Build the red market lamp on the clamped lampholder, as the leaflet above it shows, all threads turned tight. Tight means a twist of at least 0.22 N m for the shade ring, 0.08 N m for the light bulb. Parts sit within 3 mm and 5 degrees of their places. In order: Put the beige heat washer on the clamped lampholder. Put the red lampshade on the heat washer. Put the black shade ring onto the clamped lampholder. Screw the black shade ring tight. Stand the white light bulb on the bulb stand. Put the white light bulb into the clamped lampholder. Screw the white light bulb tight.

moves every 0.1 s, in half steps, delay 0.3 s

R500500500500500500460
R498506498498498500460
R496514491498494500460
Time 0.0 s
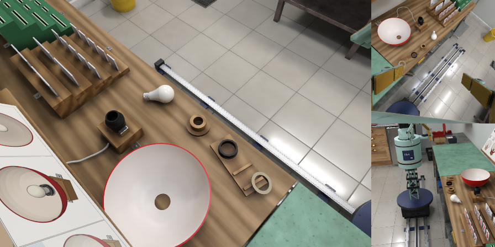C560 R565573352463591516518490598176e658403300

R491524486496492499500
R487526481494490501460
R487530481492488500460
R487532481491488502460
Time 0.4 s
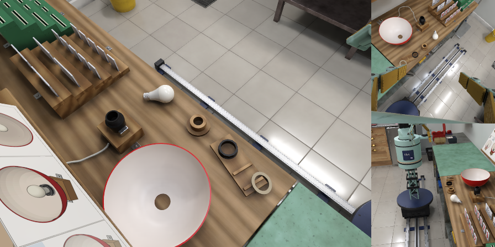C560 R564576351463592514515491598149e656404302

R486536479491488502460
R486536477491490504460
R486538477491490506470
R486540477493492507500
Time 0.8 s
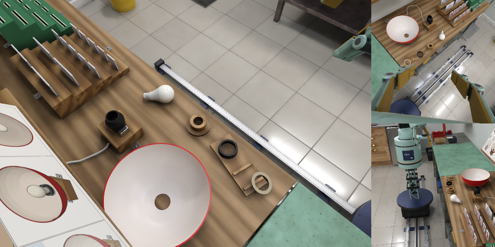C560 R562582347461592506507497600106e650407306

R484544477493492507500
R485546475492492509500
R487550471490492510500
R487554471492492511500
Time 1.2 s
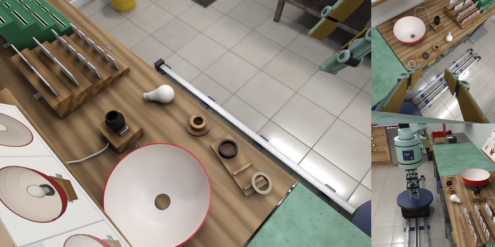C560 R559591342458591499501502600076e642411312

R484562466491490513500
R485570462491490513500
R486576458493490517500
R484584454494488519500
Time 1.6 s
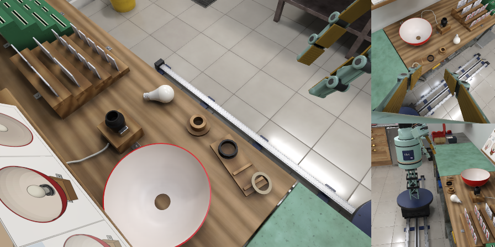C560 R556602336452587491495507600076e632418319

R486586455496488522500
R488584455498486522500
R492578456500486522500
R496574456504486521500
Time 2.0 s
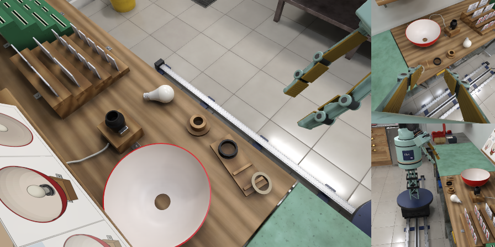C560 R552619327443581484487510599076e615434331

R496572456506484522500
R497570455508482522500
R496568456510480524500
R499566455513480525500
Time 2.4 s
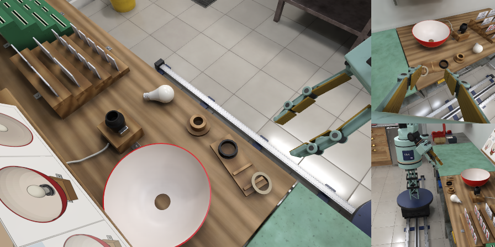C560 R551634318434573481476504597076e597455341

R500560457516480523500
R497552465515480519500
R495538475511484514500
R496520487506492509500
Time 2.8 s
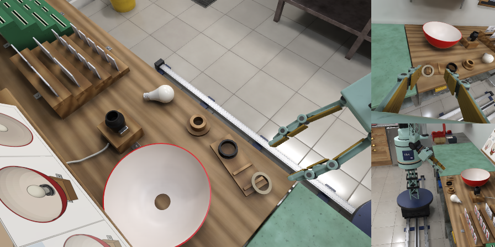C560 R551647310426564478463489592076e581482348

hold
R500500498
hold
R494504497
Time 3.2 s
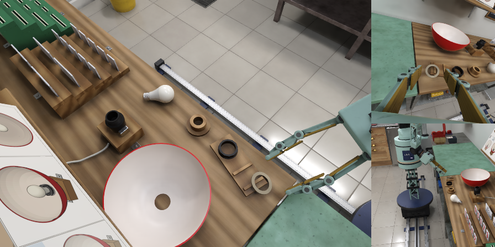C560 R550653306423560477458481589076e576493350

R481512494
R467524490498498500500
R464528487
R469524490
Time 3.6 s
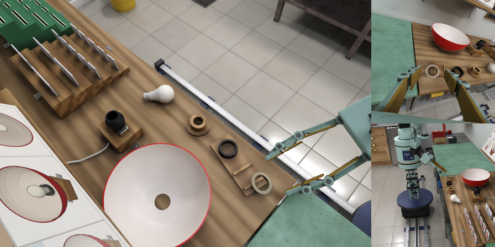C560 R548653306423560476458481589076e575494349

R473520491
R479516494
hold
R498502500
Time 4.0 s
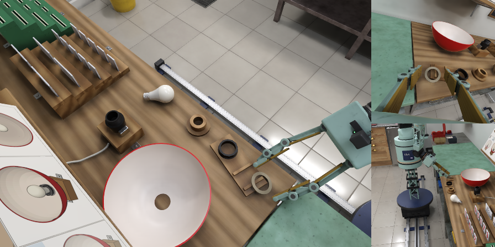C560 R542659303424559475457482588076e571498344

hold
hold
R500500500500502500473
hold
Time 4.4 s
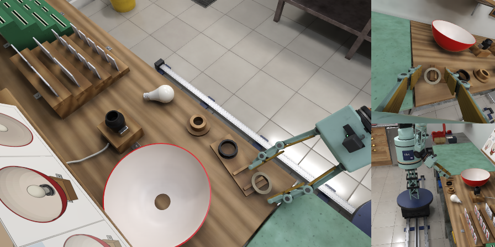C560 R540660303424559475457482589076e570498343

hold
hold
hold
hold
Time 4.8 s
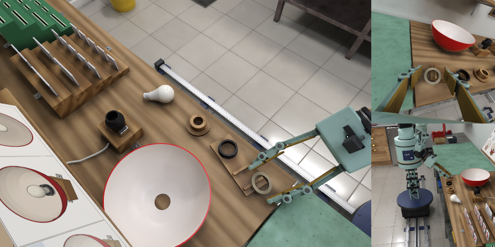C560 R540660303423559476458482589063e569499342

hold
R500500500500498500493
R500500500500498500504
hold
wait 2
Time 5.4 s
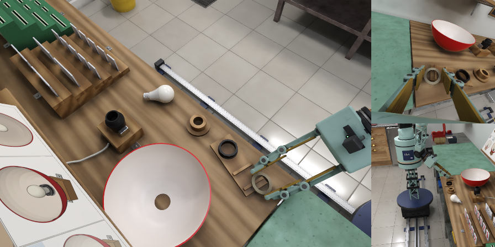C560 R540660303424559475457482589055e569498343

hold
R493470505498502498500
R482440509495506495500
R459424521488510489500
R432428534482514486500
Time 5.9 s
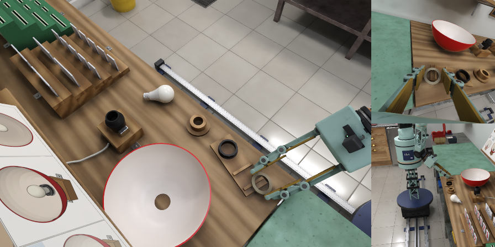C560 R540658303423559475458482589055e570497342

R408438545481516482500
R399444550481518480500
R388454553485518481500
R383460555489518484500
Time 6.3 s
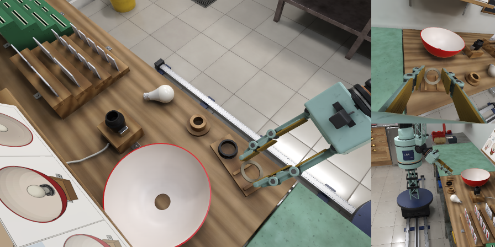C560 R528644309427563474465497593055e580473336

R381466554495514485500
R382472552498512487500
R378476552502510488500
R377478547506508491500
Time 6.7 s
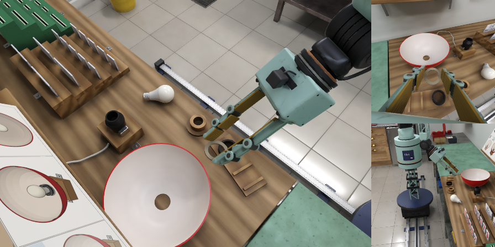C560 R504636320433570475474510596055e585462330

R375482545509506494500
R375484545511504496500
R378490541511502498500
R385494537511500498500
